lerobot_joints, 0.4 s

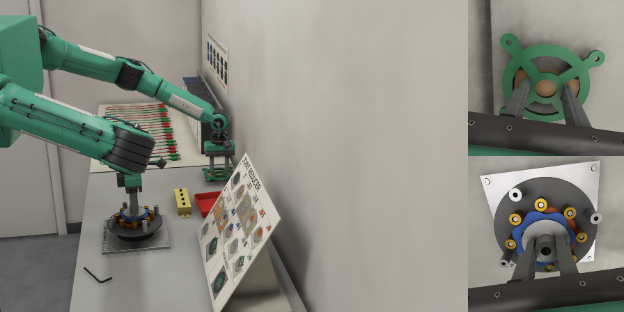R joints 71 9 -109 103 65 -74 89, 402 55 97, 0 0 -100, 20 -98 0, 26. L joints 62 42 -88 49 -95 64 -75, 678 474 32, -1 0 -100, -99 -11 1, 44. Torso joints 817. Base. Camera 609 -1414 843, 6 93 -37, 100 -6 1
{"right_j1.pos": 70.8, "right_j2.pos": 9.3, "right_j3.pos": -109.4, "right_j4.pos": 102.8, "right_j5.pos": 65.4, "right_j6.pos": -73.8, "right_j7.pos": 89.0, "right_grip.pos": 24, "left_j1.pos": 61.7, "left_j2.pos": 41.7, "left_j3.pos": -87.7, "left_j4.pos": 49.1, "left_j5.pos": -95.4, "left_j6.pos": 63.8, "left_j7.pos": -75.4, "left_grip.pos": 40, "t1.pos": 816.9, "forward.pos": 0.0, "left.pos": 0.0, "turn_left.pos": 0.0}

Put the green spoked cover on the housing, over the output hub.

{"right_j1.pos": 70.9, "right_j2.pos": 9.3, "right_j3.pos": -109.3, "right_j4.pos": 102.9, "right_j5.pos": 65.5, "right_j6.pos": -73.9, "right_j7.pos": 89.1, "right_grip.pos": 38, "left_j1.pos": 61.9, "left_j2.pos": 42.1, "left_j3.pos": -87.8, "left_j4.pos": 49.9, "left_j5.pos": -95.5, "left_j6.pos": 64.1, "left_j7.pos": -75.0, "left_grip.pos": 31, "t1.pos": 816.9, "forward.pos": 0.0, "left.pos": 0.0, "turn_left.pos": 0.0}
